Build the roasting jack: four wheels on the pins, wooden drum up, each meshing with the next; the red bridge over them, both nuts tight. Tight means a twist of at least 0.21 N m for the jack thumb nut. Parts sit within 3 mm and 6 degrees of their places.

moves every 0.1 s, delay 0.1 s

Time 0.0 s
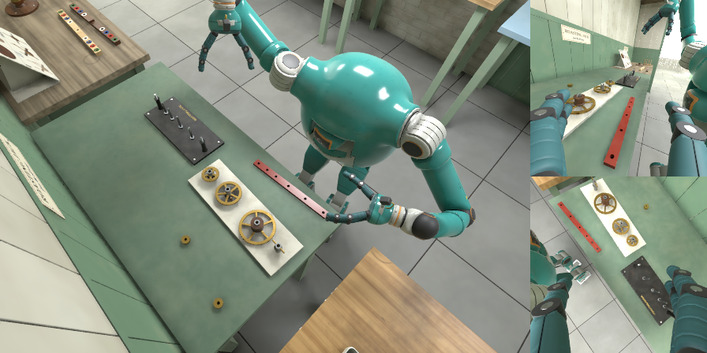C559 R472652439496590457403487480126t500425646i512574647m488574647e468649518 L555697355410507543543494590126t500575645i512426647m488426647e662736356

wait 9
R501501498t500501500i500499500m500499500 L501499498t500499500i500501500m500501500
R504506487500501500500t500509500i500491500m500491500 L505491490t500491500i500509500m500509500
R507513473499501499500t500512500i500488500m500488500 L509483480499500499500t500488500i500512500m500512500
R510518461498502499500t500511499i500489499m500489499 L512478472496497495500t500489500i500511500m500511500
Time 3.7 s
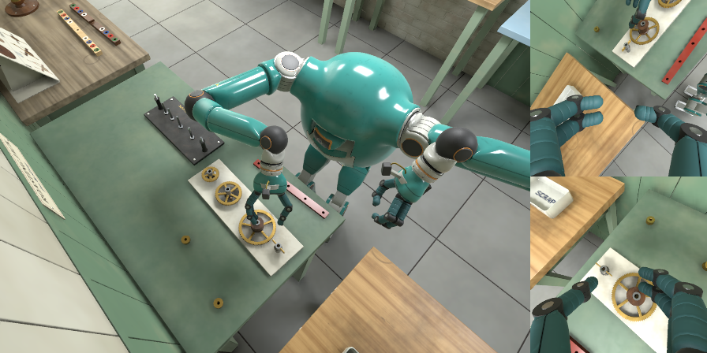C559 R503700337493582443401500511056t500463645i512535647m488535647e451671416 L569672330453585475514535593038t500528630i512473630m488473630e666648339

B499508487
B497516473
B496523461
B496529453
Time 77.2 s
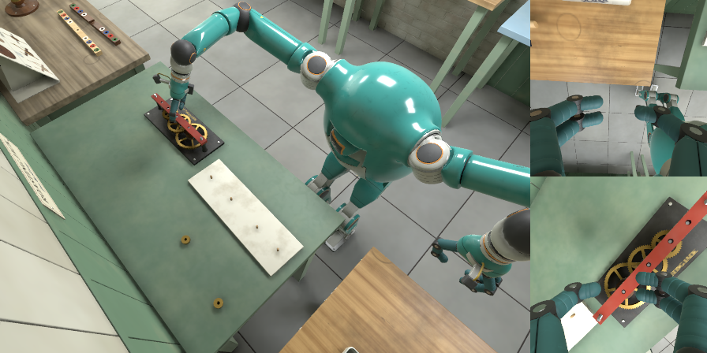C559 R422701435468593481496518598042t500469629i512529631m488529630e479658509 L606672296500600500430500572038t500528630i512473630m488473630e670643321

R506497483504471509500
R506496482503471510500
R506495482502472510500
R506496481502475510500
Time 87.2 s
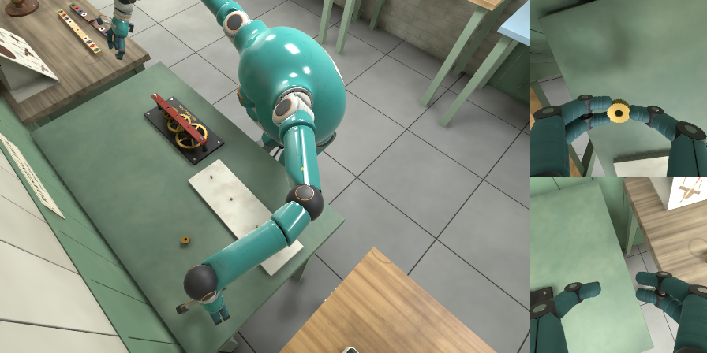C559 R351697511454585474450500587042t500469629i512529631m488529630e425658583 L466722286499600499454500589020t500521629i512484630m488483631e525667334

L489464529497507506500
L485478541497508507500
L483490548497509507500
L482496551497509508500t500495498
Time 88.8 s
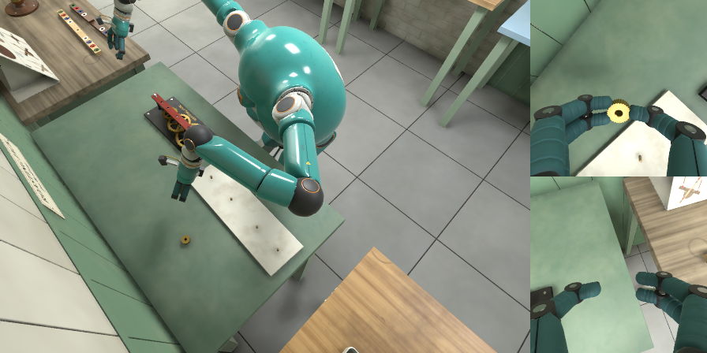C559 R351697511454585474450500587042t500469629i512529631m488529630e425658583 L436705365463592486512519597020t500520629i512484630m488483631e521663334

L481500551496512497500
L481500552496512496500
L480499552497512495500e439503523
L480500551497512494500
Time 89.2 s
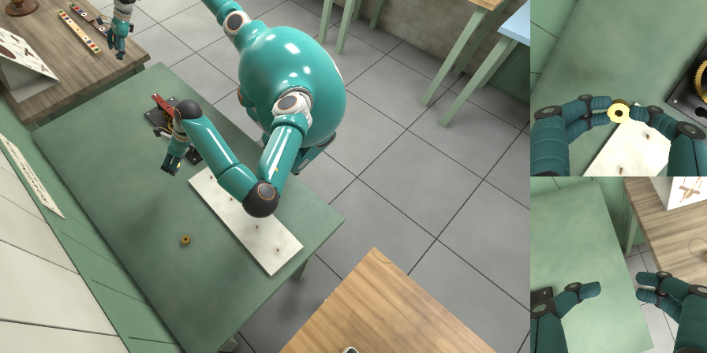C559 R351697511454585474450500587042t500469629i512529631m488529630e425658583 L426705390464592488532525591020t500520629i512484630m488483631e487669341

L481500551498512493500e449493531
L481500551499511493500e454488535
L480499551499511492500e457486539
L480500551500511492500e462484541
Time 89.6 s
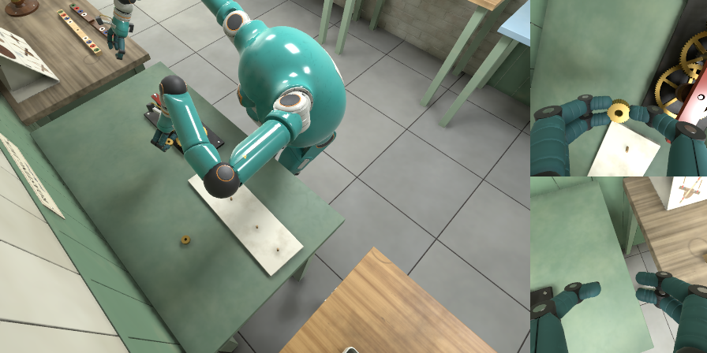C559 R351697511454585474450500587042t500469629i512529631m488529630e425658583 L419705409471595490548524585020t500520629i512484630m488483631e471667351

L480500550501511491500e466486543
L481499550501511491500e468494545
L481499551501510492500
L480500551502509492500
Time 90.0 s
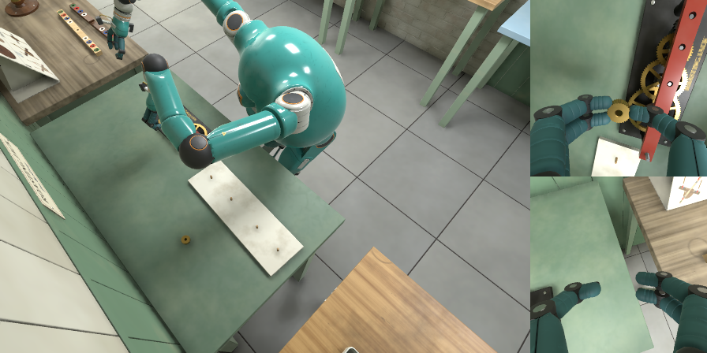C559 R351697511454585474450500587042t500469629i512529631m488529630e425658583 L410705431483598494564516575020t500520629i512484630m488483631e455661370

L480500550502509492500
L481500550502508493500
L482500549502507495500
L482501546502506496500
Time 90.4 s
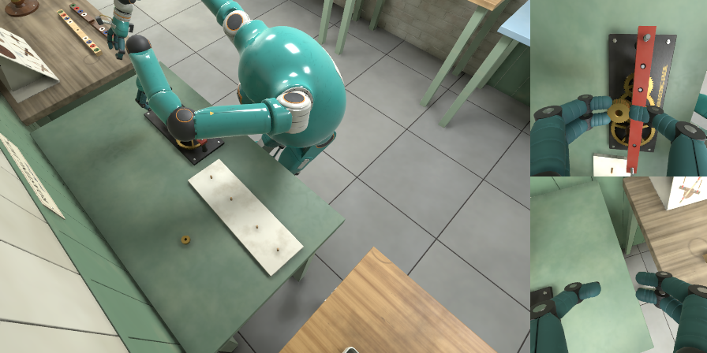C559 R351697511454585474450500587042t500469629i512529631m488529630e425658583 L400705456497600498575504566020t500520629i512484630m488483631e443661399

L484503539502505498500
L488505532501503499500
L492509521
L495512512
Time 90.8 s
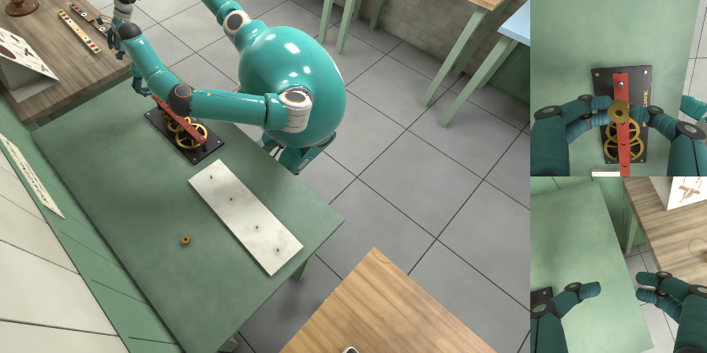C559 R351697511454585474450500587042t500469629i512529631m488529630e425658583 L395706471501600500579499561020t500520629i512484630m488483631e441662414

L497509505
hold
L500500500500500501500
hold
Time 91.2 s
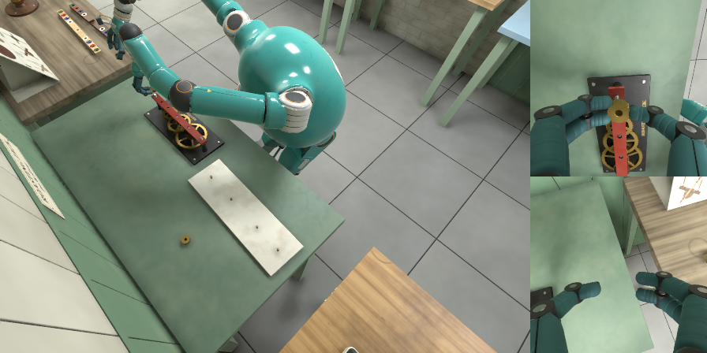C559 R351697511454585474450500587042t500469629i512529631m488529630e425658583 L393710474500600500579500561020t500520629i512484630m488483631e441663418

hold
hold
L500502499
L499504499500500499500
L498505499
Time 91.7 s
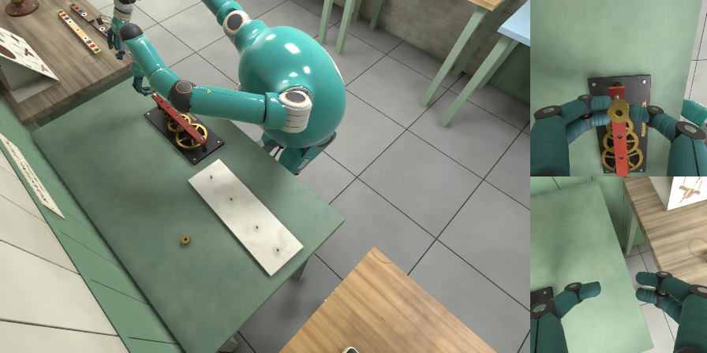C559 R351697511454585474450500587042t500469629i512529631m488529630e426658583 L393710474500600500579500561020t500520629i512484630m488483631e441663418

L499505499
L499505499
L499505499
L500505500
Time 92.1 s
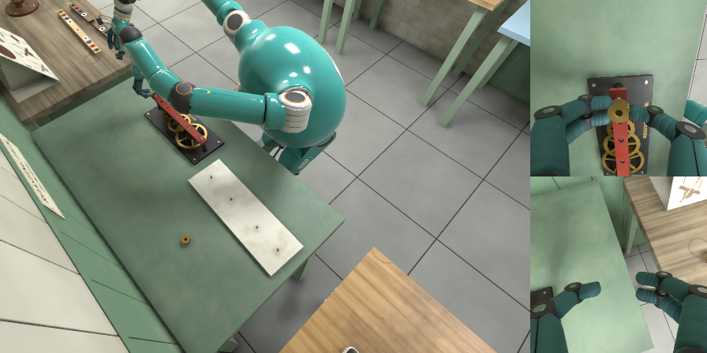C559 R351697511454585474450500587042t500469629i512529631m488529630e426658583 L392712473501600500579500561020t500520629i512484630m488483631e441665418

L500505500
L500505500
L500505500
L500505500
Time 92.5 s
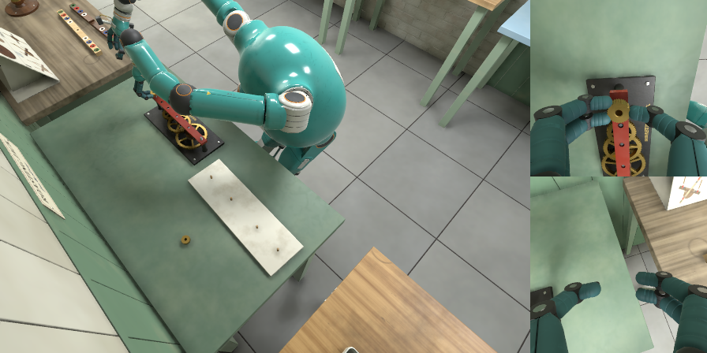C559 R351697511454585474450500587042t500469629i512529631m488529630e426658583 L392715473501600500579499561020t500520629i512484630m488483631e441666417

L500504500m500507496
hold
hold
L500500500
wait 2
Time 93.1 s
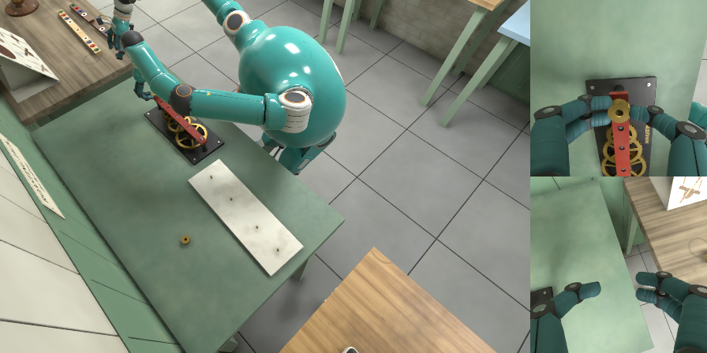C559 R351697511454585474450500587042t500469629i512529631m488529630e426658583 L392716473500600500579500561020t500521630i512484630m488483630e441666417

hold
L500501500500501500500t500496499i500503499m500504498
L501502500t500499500i500501500m500501500
Lt500501500i500499500m500499500
L500502500500499499500t500503500i500497500m500497500
Lt500504500i500496500m500496500
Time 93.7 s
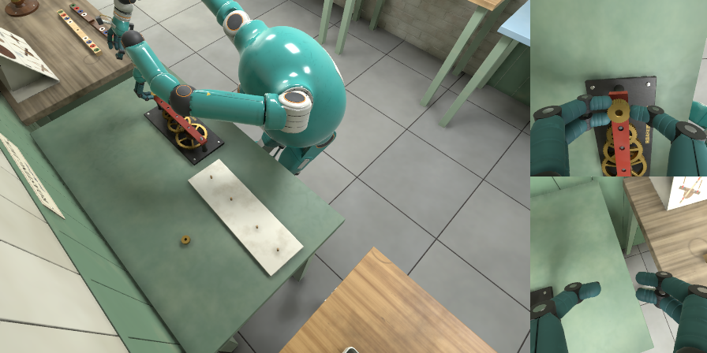C559 R351697511454585474450500587042t500469629i512529631m488529630e426658583 L392716473500600500580500560021t500521630i512484630m488483630e441666417

L500498500t500507501i500492500m500493500
L500486500t500505500i500492500m500493500
L501474497500499501500
L505470485500492503500m500497500
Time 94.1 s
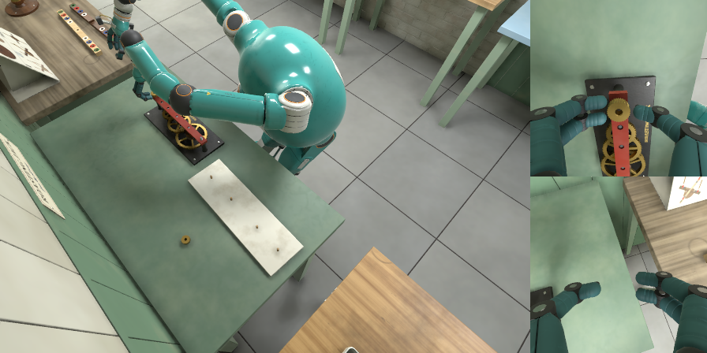C559 R351697511454585474450500587042t500469629i512529631m488529630e426658583 L392714473501600500579499561034t500528630i512476630m488476630e441665418

L510472470500483506500
L513482458501476510500i500499500
L516493452503472513500t500499500
L517499453504471514500
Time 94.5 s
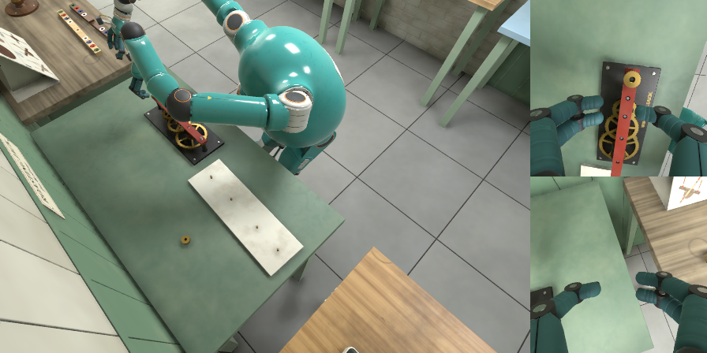C559 R351697511454585474450500587042t500469629i512529631m488529630e426658583 L396703462491600499563506577038t500529630i512474630m488474631e443659402

L516500456505470514500
L514500459507470513500
L514500460509470513500
L514501462510471512500
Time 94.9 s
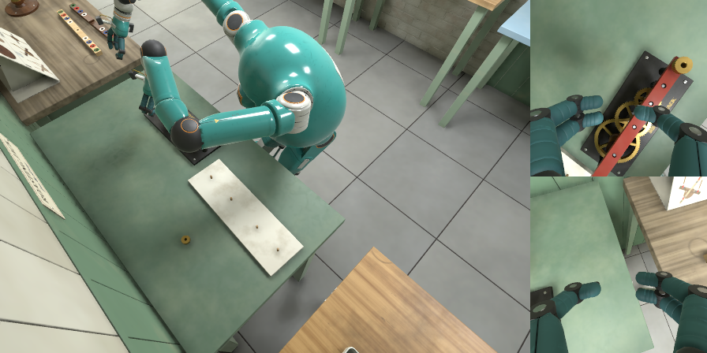C559 R351697511454585474450500586042t500469629i512529631m488529630e426658583 L403702442470595498522509597037t500528630i512473630m488473631e451659377

L513501463512471511500
L512501463513471510500
L512500463514471509500
L512500464515471508500
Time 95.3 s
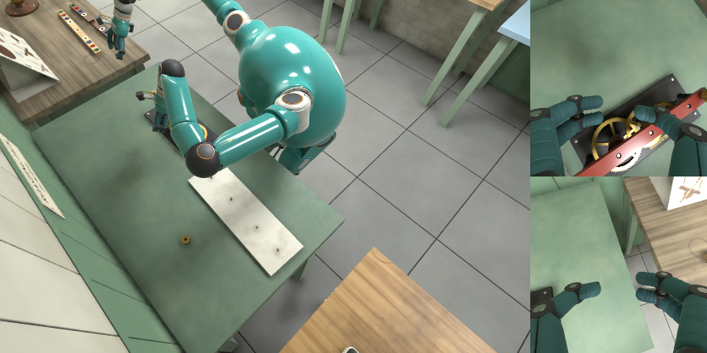C559 R351697511454585474450500586042t500469629i512529631m488529630e426658583 L408703426455589497478492597037t500528630i512473630m488473631e463662359

L511500465516471508500
L511501465517471506500
L511501464518472505500
L511500464518472503500
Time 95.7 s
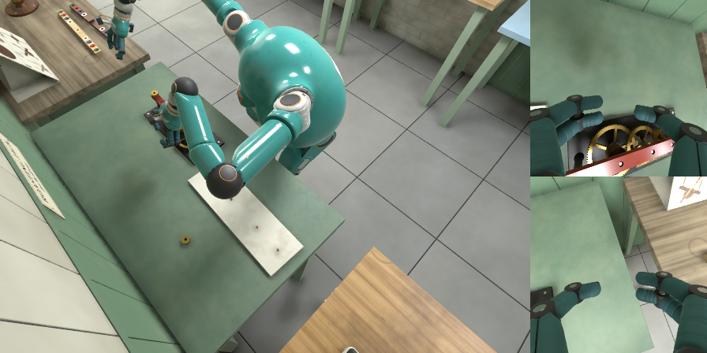C559 R351697511454585474450500586042t500469629i512529631m488529630e426658583 L414703408445584496438463570037t500528630i512473630m488473631e481667344

L511500465519472502500
L511500465519472500500e539498483
L511500465518472499500
L510499464518472498500
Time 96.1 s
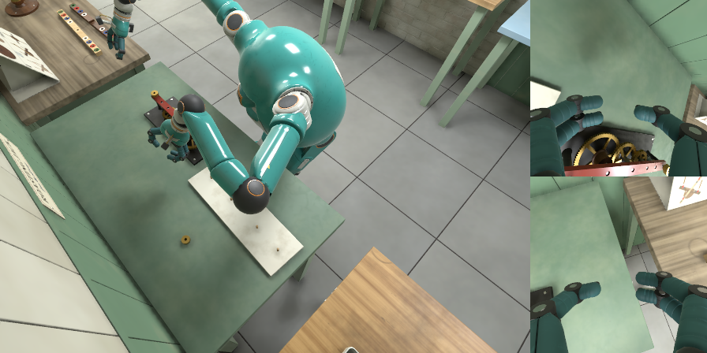C559 R351697511454585474450500586042t500469629i512529631m488529630e426658583 L419703393445583496419448525037t500528630i512473630m488473631e498667337

L510500464518472496500
L510500464517472494500
L511500464516472493500
L511500463515471492500
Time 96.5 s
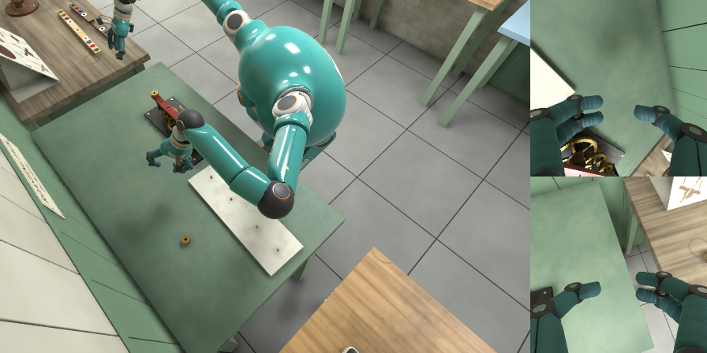C559 R351697511454585474450500586042t500469629i512529631m488529630e426658583 L423703380451587496415451482037t500528630i512473630m488473631e508666335

L511500463514471491500
L511500462513471490500
L511500461512471489500
L511502460510470488500
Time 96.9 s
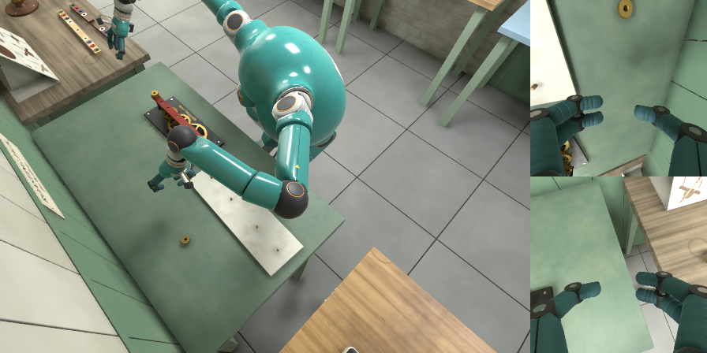C559 R351697511454585474450500587042t500469629i512529631m488529630e426658583 L429703363464593497428471437037t500528630i512473630m488473631e516664334

L511507460508470487500e497497501
L511517461507470486500
L510525464505471486500
L508533472503475488500
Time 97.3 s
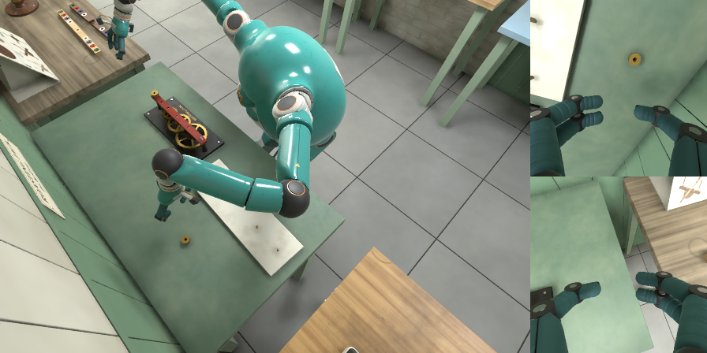C559 R351697511454585474450500587042t500469629i512529631m488529630e426658583 L435708344487599499465495406037t500528630i512473630m488473631e515665334

L505535481502479491500
L503531487501484494500
L502524491500489496500
L502513495499494498500
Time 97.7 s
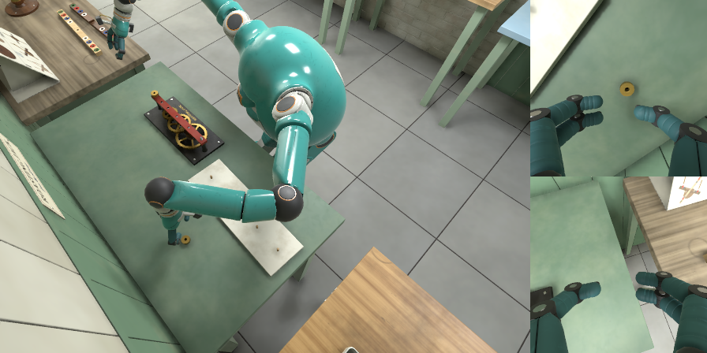C559 R351697511454585474450500587042t500469629i512529631m488529630e426658583 L437721336499600501493501400037t500528630i512473630m488473631e512669334

hold
L500500500
hold
L500502499
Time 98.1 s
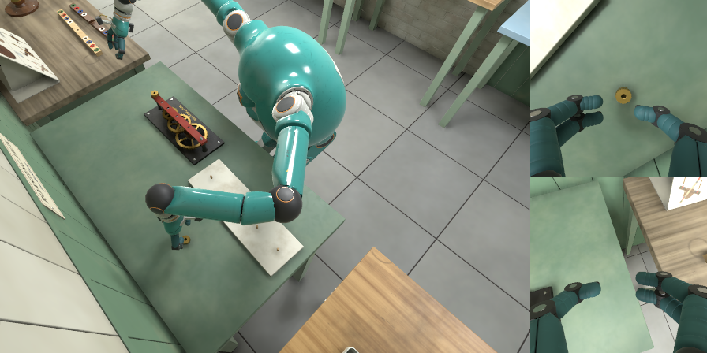C559 R351697511454585474450500587042t500469629i512529631m488529630e426658583 L438724336500600500497500400037t500528630i512473630m488473631e512669334

L499509496
L499517494
L499522495
L500523497500501501500
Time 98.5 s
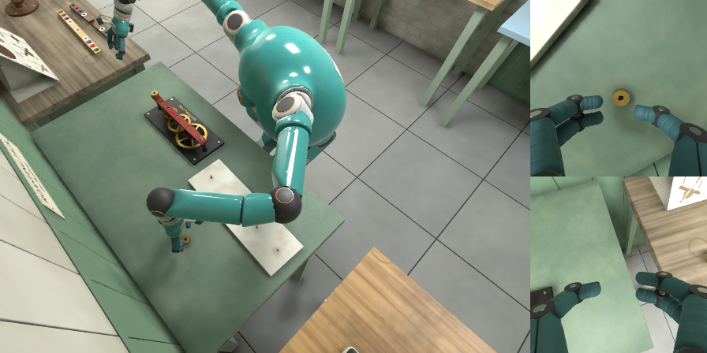C559 R351697511454585474450500587042t500469629i512529631m488529630e426658583 L437727334500600500497500400037t500528630i512473630m488473631e512671334

L500520498
L500514499
L500508500
hold
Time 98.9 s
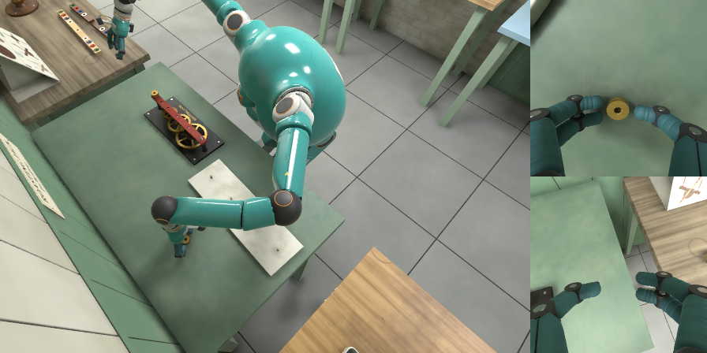C559 R351697511454585474450500587042t500469629i512529631m488529630e426658583 L437736333499600500496500400037t500528630i512473630m488473631e512674333

hold
hold
R510501490506492501500t500502500i500499500m500499500 L500499500500499500500t500495500i500505500m500505500
R521503480513483503500t500504499i500497499m500497500 L501499500499499499500
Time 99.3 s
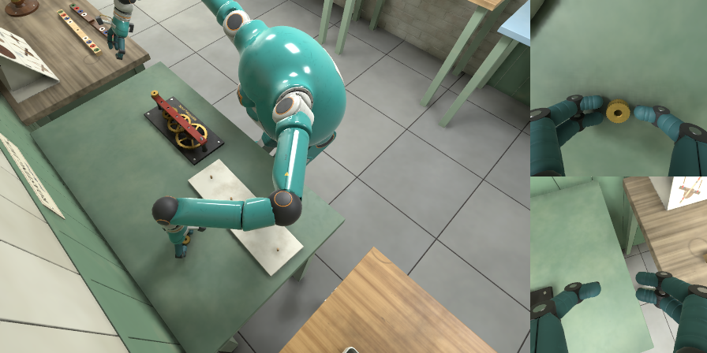C559 R352697511455585474449499586042t500470629i512529631m488529630e426658583 L437736333499600500496500400037t500528630i512473630m488474631e512674333

R525503477517478505500t500502500i500499500m500499500 Li500505500m500505500
R524503478518475506500t500504499i500497499m500498499 L500500500t500497500i500505500m500505500
R522503479518474506500t500500501i500500501m500500501 Li500505500m500505500
R520503480518473507500i500501500 Lt500498499i500505500m500505500
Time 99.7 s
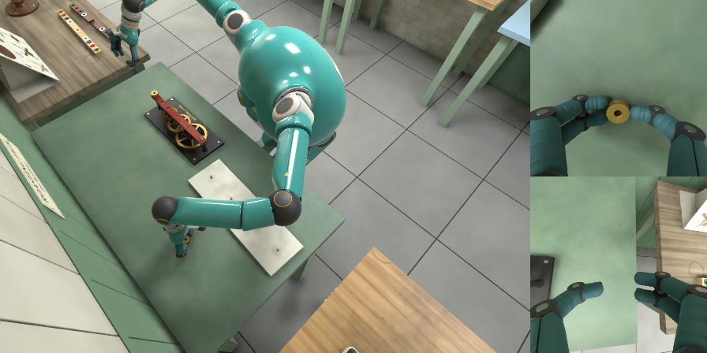C559 R362699501455587480424475560036t500473629i512526630m488527630e421659580 L438736333500600499497499400025t500522630i512480630m488480631e512674333

R519502482517472507500i500501500 Lt500497499i500505500m500505500
R519502483517472505500t500499500 Lt500501500i500505500m500499500
R519503483517472504500 Lt500501500i500501500m500501500
R518503483516472503500m500500499 Lt500497499i500501499m500503499
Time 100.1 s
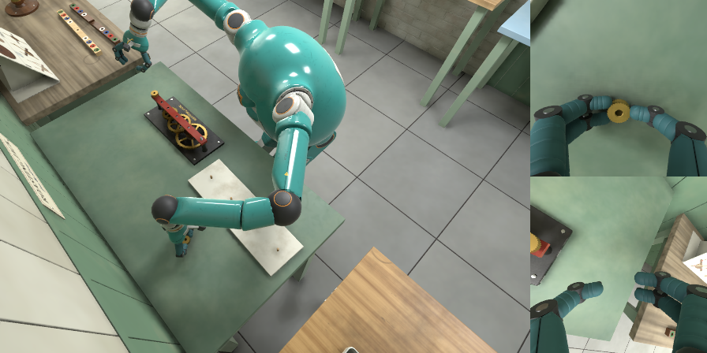C559 R371700494454587484412456516038t500472630i512527631m488527631e416661575 L438736333500600499497499400022t500522630i512484631m488482631e512674333

R517503483516472501500e488499486 Lt500494497i500502498m500505498
R517502483515471498500e487499483 L500498500t500495498m500503499
R517501483515471496500 L500490500
R517502483514472493500 L500479500m500503498
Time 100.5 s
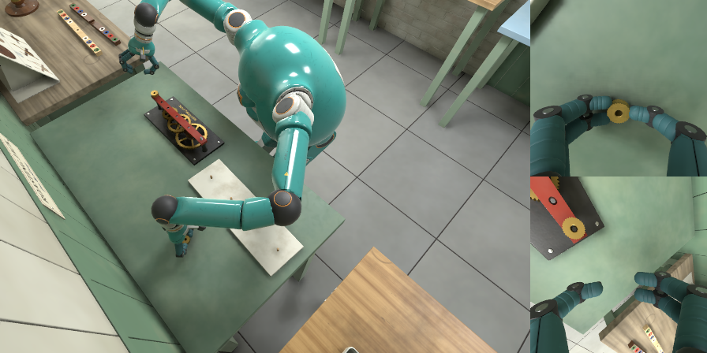C559 R380701486461591487417459461038t500472630i512527631m488527630e409662566 L438734333500600499497499400020t500521629i512484630m488483631e512673333

R517503483514472490500 L500467500500500501500t500495498i500504498m500505498
R517504483513472488500 L501459501500500502500
R518506482511473485500 L501453505498501507500
R517508482510474484500 L502453513495502511500
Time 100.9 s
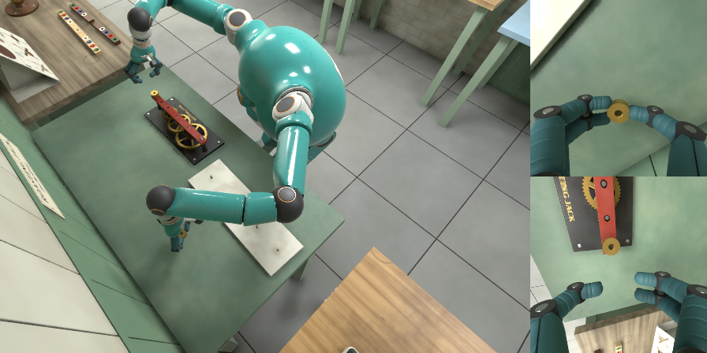C559 R387702479479597492434480428038t500472630i512527631m488527630e404664558 L438720334497600498497498400020t500520629i512484630m488484631e513669334

R514512485508478486500 L504461526494502514500
R510516490505483489500 L504473538493502515500
R505512495503490493500 L505486547493502515500
L505495551495502513500i500505498
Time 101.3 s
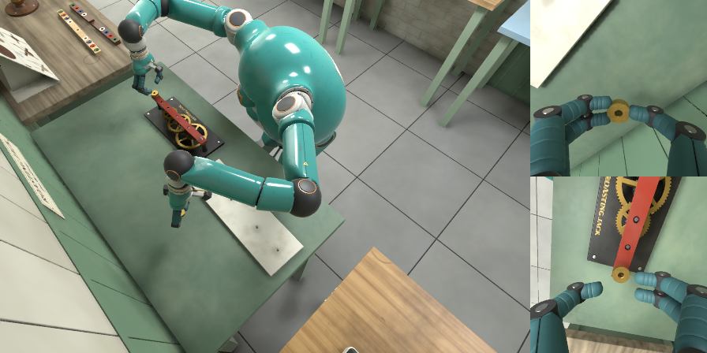C559 R393708474500600500458500409038t500472630i512527631m488527630e398668546 L439705349474596487495485401019t500520629i512484630m488484631e525661335

L505500552496503510500t500495498m500505498
L504501553497503506500t500494498i500506498m500506498e486501499
R500500500 L504500553499503502500e472502500
L503499552501502497500
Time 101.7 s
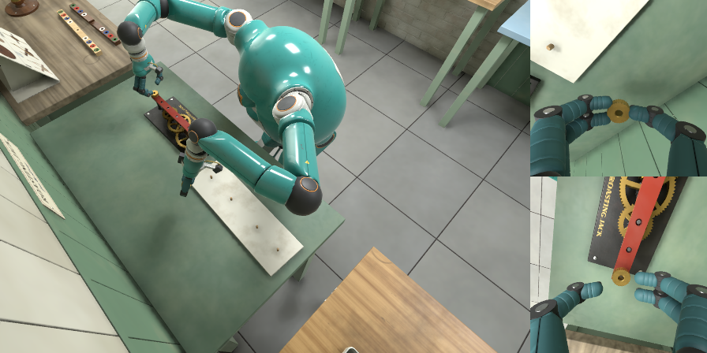C559 R393708474500600501458501409038t500472630i512527631m488527630e398668546 L440705372463592483493479402019t500520629i512484631m488484631e519661335

L503500552503502492500i500505498m500505498
L503501551505503489500t500495498i500504498
L502500551506503486500t500496498m500504498
L502499551506502485500t500495498
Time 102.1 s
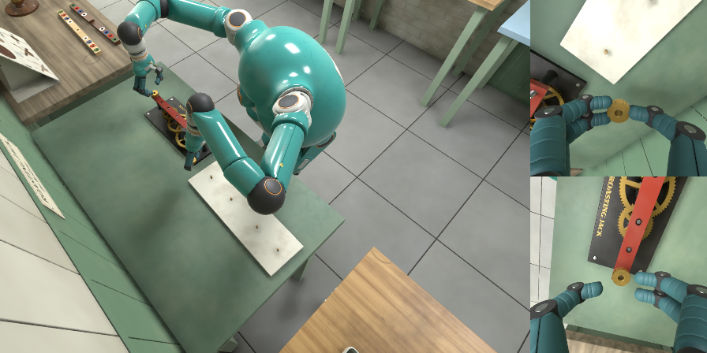C559 R393708474500600500458500409038t500472630i512527631m488527630e398668546 L442705391474596489488485402019t500520629i512484631m488484631e501663336

L502500549506502485500e451494524
L502502546506502486500e461490523
L503506539505501489500i500505497m500505497e469496520
L502510532504501493500t500494498e475503517
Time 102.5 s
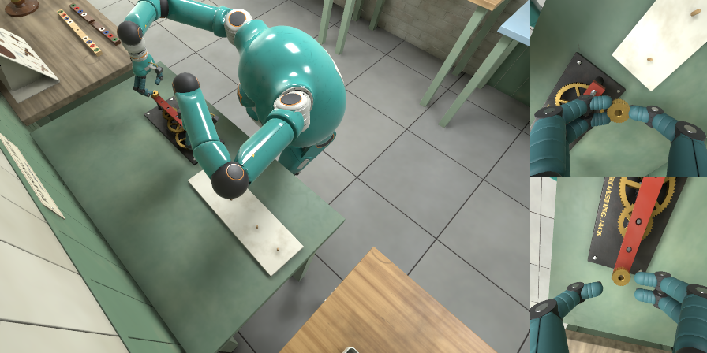C559 R393708474500600500458500409038t500472630i512527631m488527630e398668546 L443706412495600497483496401019t500520629i512484631m488484631e479662346

L501512521
L501514511501500499500t500495498
L501510504t500496498i500504498m500504498
hold
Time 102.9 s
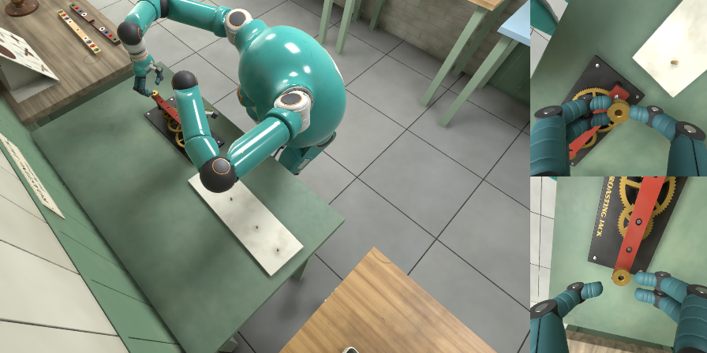C559 R393708474500600500458500409038t500472630i512527631m488527630e398668546 L444712420500600500483500401019t500520629i512484631m488484631e471664351

hold
hold
L500501500
L501503501
L502504501
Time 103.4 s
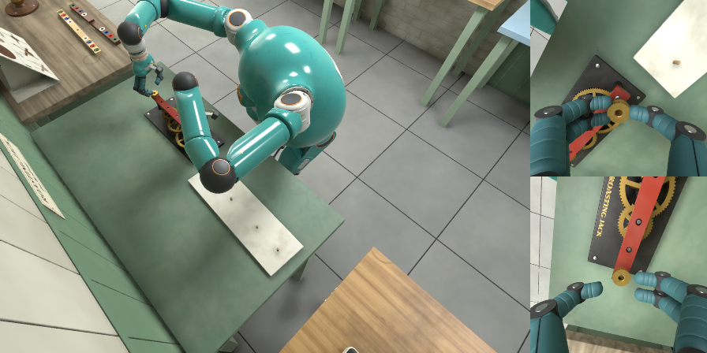C559 R393708474500600500458500409038t500472630i512527631m488527630e398668546 L444712420500600500483500401019t500521629i512484631m488484631e471665351

L502504500
L501505500
L500505500
L499505500
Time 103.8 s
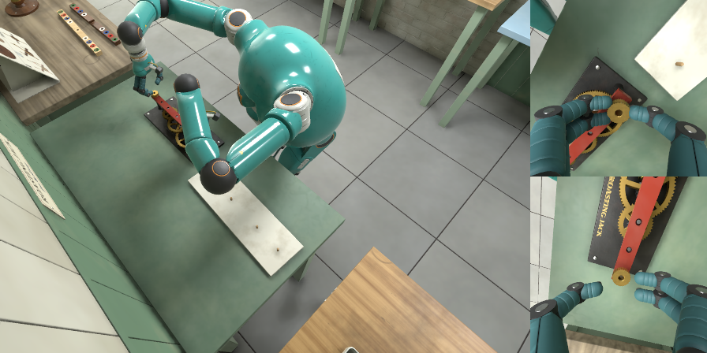C559 R393708474500600500458500409038t500472630i512527631m488527630e398668546 L444714420500600500483500401019t500521629i512484631m488484631e471666351

L500505500
L500505500
L500504500
L500503500
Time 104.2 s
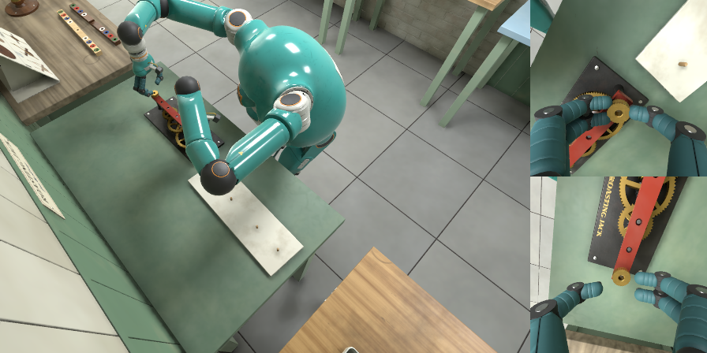C559 R393708474500600500458500409038t500472630i512527631m488527630e398668546 L444716420500600500483500402019t500520629i512484630m488484631e471667351

hold
Lt500495498i500505498m500505498
Lt500494498
hold
R500502500500497500500t500501500i500499500
R499507499500493500500t500503499i500497500m500498500
R499510498499489500500t500501500i500499500m500499500
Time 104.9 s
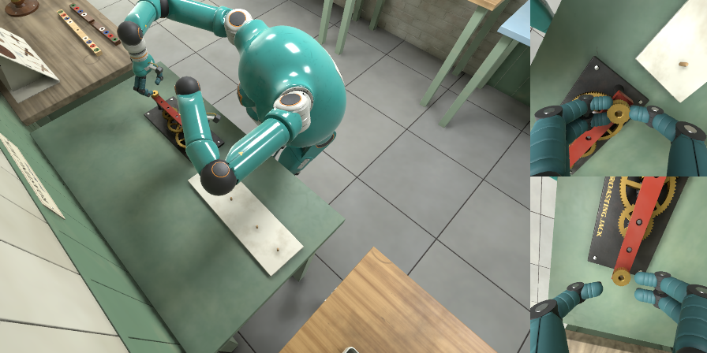C559 R393709474500600500461500408038t500472630i512527631m488527630e398669546 L444716420500600500483500401019t500520629i512485630m488484630e471667351

R499510499499487500500t500503499i500498499m500497499
R500510500500489500500t500501500i500499500m500498500
R500510500500493500500i500498500
R500508500500496500500t500503499i500496499m500497499
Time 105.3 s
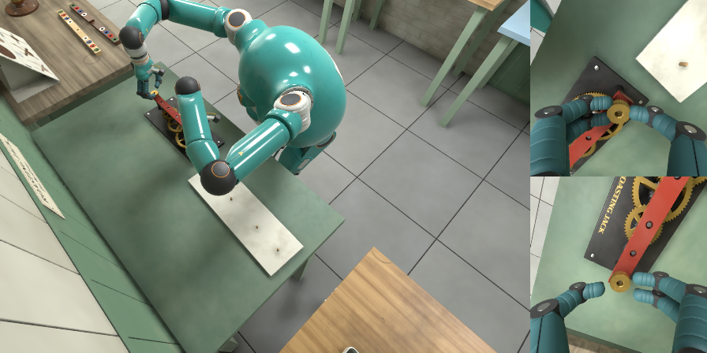C559 R393713473500600500475500403033t500475629i512525630m488525630e398671546 L444716420500600500483500401019t500520629i512485630m488484630e471667351

Rt500501500i500499500m500499500
Rt500499501i500501501m500500501
Rm500501501
hold
Rt500505500i500495500m500495500
R500500500500501500500 L500502500500501500500
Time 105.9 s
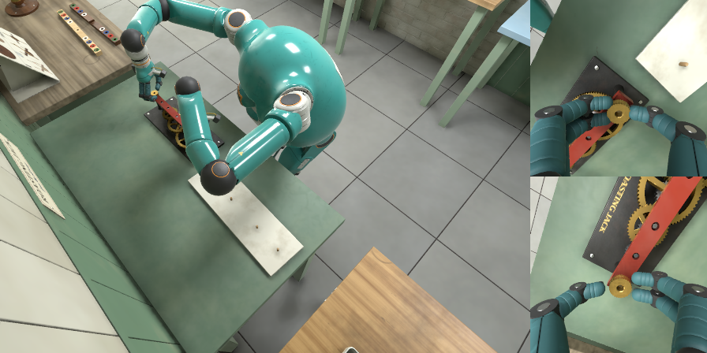C559 R393715473500600500479500402032t500475630i512524631m488524631e398672547 L444716420500600500483500401019t500520629i512485630m488484630e471667351

Rt500505500i500495500m500495500
R500500500500501500500t500503500i500495500m500495500 L500502500500501500500
R500500500500502500500t500502500i500495500m500501500 L500502500500502500500
Rt500498499i500499499m500499499
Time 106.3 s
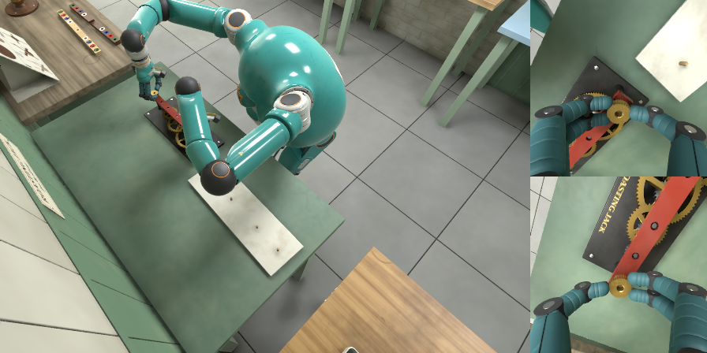C559 R393715473500600500477500403022t500480630i512518631m488520631e398672547 L444716420499600500482500402019t500520629i512485630m488484630e471667351

R500501500500513500500t500500498i500498498m500497498 L500502500500513500500
R499501500500535500500t500503498i500497498m500495498e501494502 L500502500500533500500
R499501500500550500500t500501499i500498499m500497499 L500503500500548500500
R500500501500554500500t500502499i500498499m500497499 L500503500499553500500
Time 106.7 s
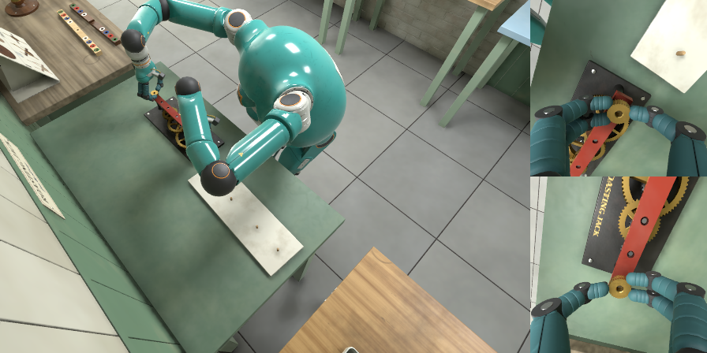C559 R393715473500600500454500411021t500480629i512517630m488519630e398671547 L444716420499600500459500409019t500520629i512485630m488484630e471668351

R500500501500555499500i500497499 L500502500499554500500
R500500501500555499500t500503499m500496499 L500502500499554500500
R500500502501555499500i500496498m500496498 L500503500499554500500
R500500502501555499500t500504498i500495498m500495498e501493501 L500503500499554500500
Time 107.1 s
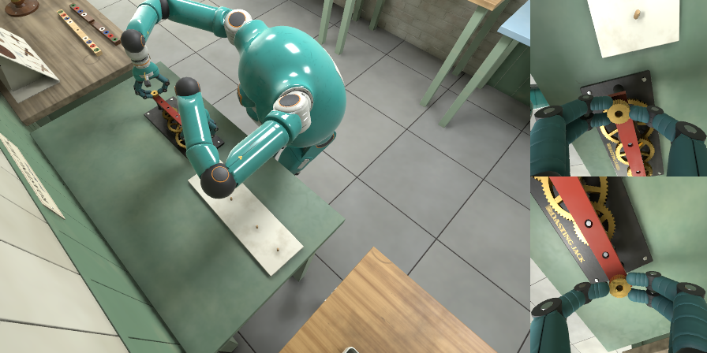C559 R393715473500600499402500483021t500481628i512517630m488519630e398670547 L444716420499600501403499474019t500520629i512485630m488484630e470673351

R500501502500555500500 L500502501499554500500e498506501
R501501502500556500500 L501502501499554500500e501495499
R501500502500556499500 L501502501499554500500e502493498
R501500502500555499500 L501502501499554500500
